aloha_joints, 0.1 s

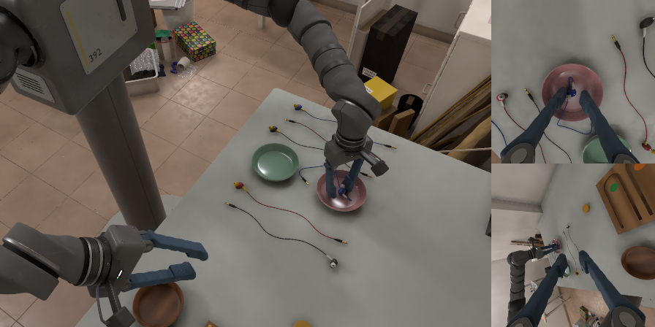R joints 45 89 -48 120 -84 50 -145, 493 -319 1029, 47 57 -67, -24 -64 -72, 26. L joints 74 17 -85 63 -133 94 -21, 650 81 824, 7 -6 -100, -64 -77 0, 29. Camera 701 -528 1654, -28 54 -79, 89 45 0
[1.288, 0.289, -1.483, 1.105, -2.316, 1.636, -0.360, 0.23, 0.785, 1.556, -0.839, 2.102, -1.467, 0.881, -2.535, 0.21]

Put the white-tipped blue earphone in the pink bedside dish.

[1.298, 0.365, -1.437, 1.245, -2.346, 1.663, -0.319, 0.23, 0.785, 1.556, -0.839, 2.103, -1.468, 0.881, -2.534, 0.21]
